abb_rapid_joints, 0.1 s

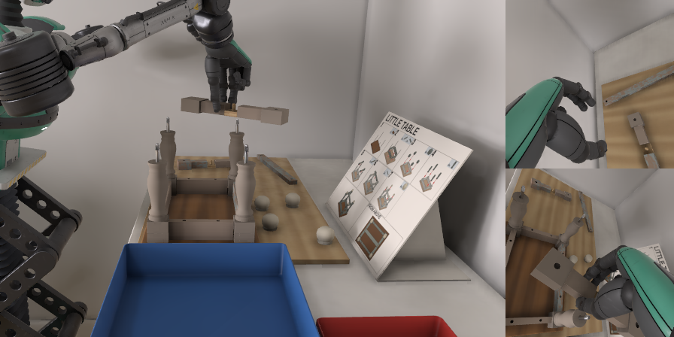R joints 100 56 -71 99 107 -76 -20, 507 -157 313, 1 -1 -100, 43 90 0, 23, tips 16 29 126, 21 67 128, 4 67 127, -10 40 66, -21 39 60. L joints 115 79 -88 99 73 -79 39, 532 443 305, -1 0 -100, -94 -34 1, 54, tips 15 -12 124, 23 -81 126, 6 -81 125, -10 -40 66, -22 -39 60. Torso joints 234. Base. Camera 464 -1143 459, 11 96 -27, 99 -10 4
T_ROB_R: MoveAbsJ [100.5,56.2,-70.9,99.2,107.1,-75.9,-20.1], vmax, fine, tool0;
T_ROB_R: g_MoveTo 23.0;
T_ROB_R: Set_thumb [16.2,29.1,126.0];
T_ROB_R: Set_index [21.0,67.4,127.9];
T_ROB_R: Set_middle [3.7,66.7,127.2];
T_ROB_R: Set_ring [-9.6,40.2,66.2];
T_ROB_R: Set_little [-21.1,39.0,59.6];
T_ROB_L: MoveAbsJ [114.7,79.3,-87.9,98.6,73.2,-79.4,38.6], vmax, fine, tool0;
T_ROB_L: g_MoveTo 54.2;
T_ROB_L: Set_thumb [15.0,-11.8,124.3];
T_ROB_L: Set_index [23.5,-80.7,125.6];
T_ROB_L: Set_middle [6.3,-81.2,125.4];
T_ROB_L: Set_ring [-9.6,-40.2,66.0];
T_ROB_L: Set_little [-21.5,-39.2,59.6];
Set_torso [234.3];
Set_base [0.0,0.0,0.0];

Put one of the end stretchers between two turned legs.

T_ROB_R: MoveAbsJ [96.3,61.2,-68.2,102.4,114.6,-79.4,-34.4], vmax, fine, tool0;
T_ROB_R: g_MoveTo 8.1;
T_ROB_R: Set_thumb [17.0,45.8,121.8];
T_ROB_R: Set_index [20.8,60.0,126.8];
T_ROB_R: Set_middle [4.1,58.3,124.4];
T_ROB_R: Set_ring [-9.6,40.2,66.3];
T_ROB_R: Set_little [-20.7,39.0,59.5];
T_ROB_L: MoveAbsJ [114.7,79.3,-87.9,98.6,73.1,-79.4,38.6], vmax, fine, tool0;
T_ROB_L: Set_index [23.5,-80.9,125.6];
T_ROB_L: Set_middle [5.6,-81.7,125.3];
T_ROB_L: Set_ring [-9.7,-39.6,66.0];
T_ROB_L: Set_little [-20.5,-39.3,59.6];
Set_base [0.1,-0.1,0.0];
